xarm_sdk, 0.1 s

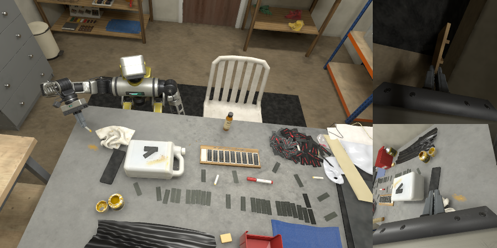R 462 -193 915, 61 37 -70, 12 -91 -39, 1. L 508 336 156, 74 12 -66, 66 10 75, 5. Base. Camera 1125 266 1848, -59 4 -81, 1 100 4
right.set_servo_cartesian([461.9, -193.4, 915.0, -150.8, -37.0, -11.4])
right.set_gripper_position(11)
left.set_servo_cartesian([507.5, 336.2, 155.7, 131.5, -0.3, 98.8])
left.set_gripper_position(42)
base.move(0.0, 0.0, 0.0)

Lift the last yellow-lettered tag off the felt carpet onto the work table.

right.set_servo_cartesian([461.9, -193.4, 915.1, -150.8, -37.0, -11.4])
right.set_gripper_position(2)
left.set_servo_cartesian([507.4, 336.0, 154.6, 132.0, -0.1, 98.8])
left.set_gripper_position(1)
base.move(-2.7, 0.0, 0.0)
